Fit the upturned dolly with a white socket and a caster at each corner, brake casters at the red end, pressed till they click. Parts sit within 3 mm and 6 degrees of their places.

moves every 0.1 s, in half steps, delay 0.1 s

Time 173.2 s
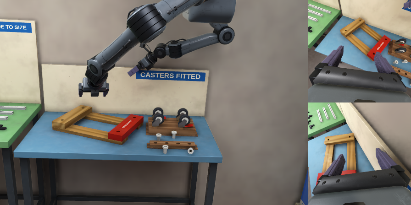C519 R471617704429565526532496595094e595556698 L432615593478562575597503525094e491526498

hold
B500505500
B500516500
B500526500
B500527500
B500516500
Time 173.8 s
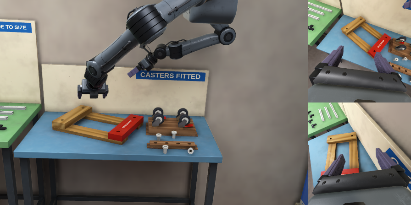C519 R471617696429565526531496595094e595556692 L433615585478562575597503525094e491526491

B500504498
B499499493
B497500486
B496502480
B496504474
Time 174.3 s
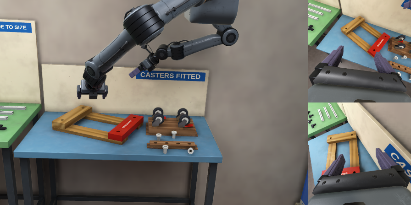C519 R474617695430565529534496594094e598556687 L433615586480562576597503522094e489526488

B495505469
B493506463
B492507457
B492508452
B491508447
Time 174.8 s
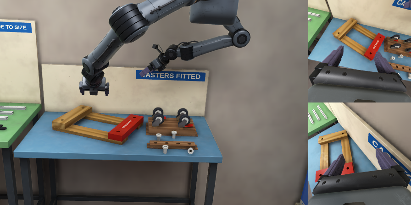C519 R491617703434565538547496588094e611556678 L435615600491562578600503509094e478526495

B490509443
B490510439
B489511434
B489511430
B488511428
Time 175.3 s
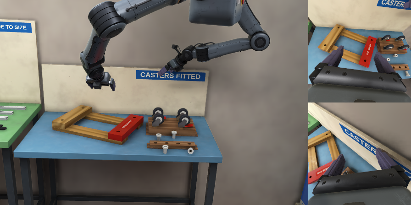C519 R521617709445565552566496575094e631556658 L442615622510562578599503485094e460526510

B487512425
B487513422
B487513420
B487513419
B487513418
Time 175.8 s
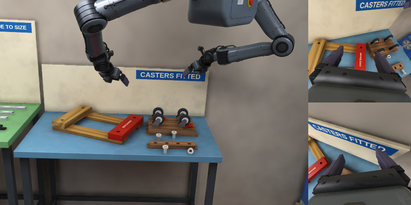C519 R559617707463565566585496552094e650556626 L458615648532562571590503456094e443526534

B486513416
B486513416
B486513417
B486513418
B487513419
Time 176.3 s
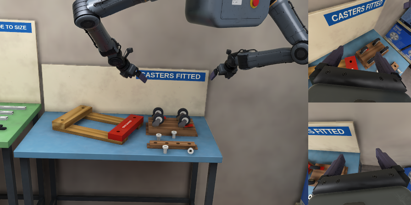C519 R599617692486565575597496522094e658556587 L484615668553562557571503430094e433526565

B487513420
B487513422
B487512425
B488511428
B489511431
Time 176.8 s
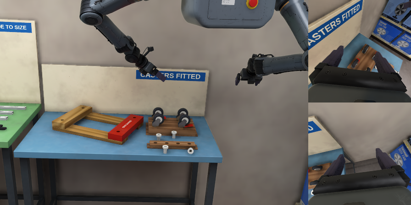C519 R629617667509565575600496492094e655556549 L512615678568562539547503412094e433526596

B489510435
B490510439
B491509443
B491508447
B492507453
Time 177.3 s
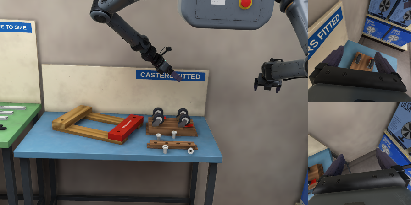C519 R647617642526565571595496468094e643556520 L536615681575562522525503403094e440526621

B493507458
B494506463
B494505469
B495503475
B497502481
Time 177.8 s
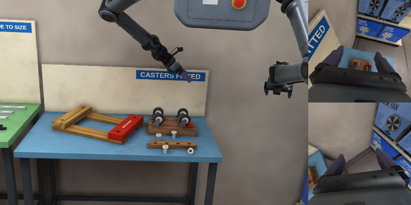C519 R655617625537565567589496455094e632556504 L551615679578562510511503401094e448526635

B498502486
B499501493
hold
hold
hold
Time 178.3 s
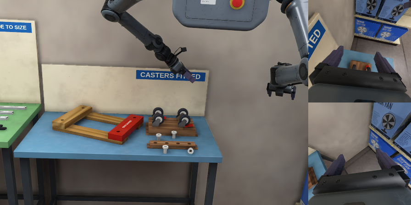C519 R657617621539565565587496452094e629556500 L555615679578562508507503400094e450526638

hold
hold
E505500
E521499
E547497
E577494
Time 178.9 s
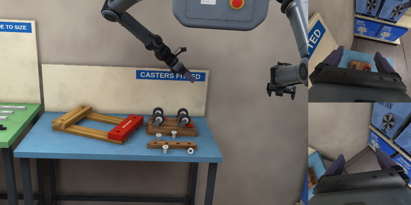C519 R657617621539565565587496452094e629556500 L555615679578562508507503400094e450526638

E605492
E629491
E648490
E660489
E663489
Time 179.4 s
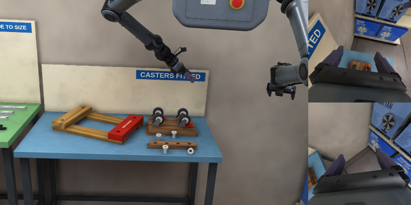C519 R657617621539565565587496452094e629556500 L555615679578562508507503400094e450526638

E659489
E647490
E628491
E603493
E573495
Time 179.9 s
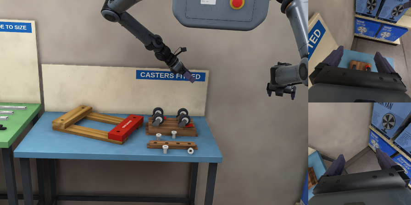C519 R657617621539565565587496452094e629556500 L555615679578562508507503400094e450526638

E542497
hold
hold
hold
hold
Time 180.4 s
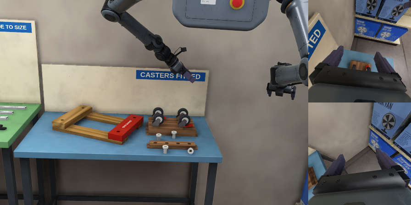C519 R657617621539565565587496452094e629556500 L555615679578562508507503400094e450526638

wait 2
L494502492500498500460
L485506481498492501460
L470512467495484503460
L458516454495476506500
L447518442491464509500
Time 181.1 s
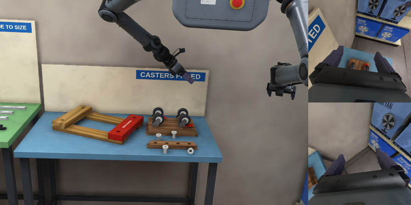C519 R657617621539565565587496452094e629556500 L551617675577563512514502401094e446526635

L441518436488452511460
L442516441489446512500
L446514447488442514500
L448512451486442512500
L448512451486442512500
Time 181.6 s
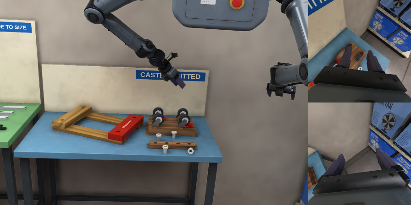C519 R657617621539565565588496452094e629556500 L536621659558573536556496417046e433527621

L444518449488442514500
L444522444488444514500e498520480
L443530440489450512500
L443536440491456511500
L453536447491468509500
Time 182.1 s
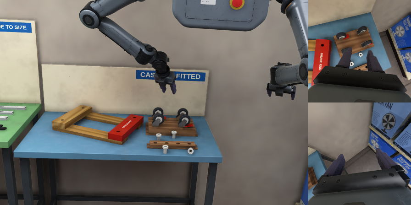C519 R657617621539565565587496452094e629556500 L521626644526583549591497458046e431532613

L465530461495478506500
L476522476498488504500
L486514483498494501500
hold
hold
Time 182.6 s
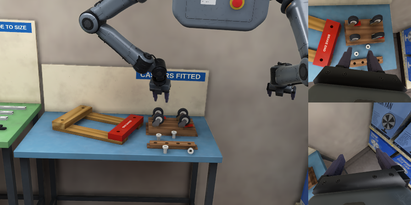C519 R657617621539565565587496452094e629556500 L512634634512587548597500476046e431536609

hold
L500500500
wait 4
R500504500 L500504500
R500512500e500512500 L500514500e504514502
R500524500e500526500 L502526499e502528503
R500538500e500538500 L500538500e501540502
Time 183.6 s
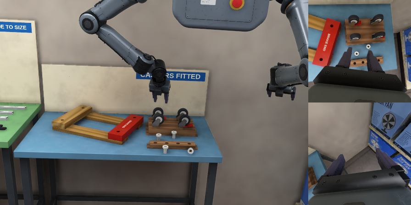C519 R657618621539565565587496452094e629557500 L512635634512587548597500476046e432537609

R500548500e501542502 L500546500e503546500
R500552500e500544503 L500552500e506548501
R500546500e498542501 L500546500e503546500
R500540500e500542500 L500540500e500542500
R500542500e500542500 L500542500e500542500
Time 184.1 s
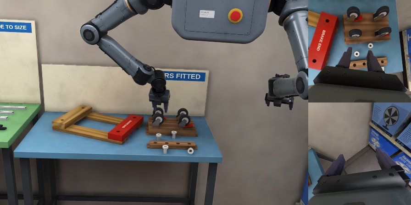C519 R657631621539565565587496452094e629568500 L512648634512587548597500476046e432549609

R500542500e500542500 L500542500e500542500
R500542500e500542500 L500542500e502544499
R500542500e500542500 L498542501e502542499
R500540500e500540500 L500540500e500542500
R500538500e500540500 L500538500e500540500
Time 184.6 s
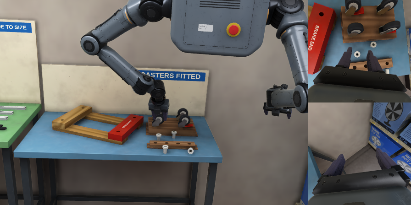C519 R657643621539565565587496452094e629580500 L512660634512587548597500476046e432561609

R500538500e502540499 L500538500e500540500
R500534500e500538497 L500532500e498538501
R500522500e500530497 L500520500e497530500
L498508501
hold
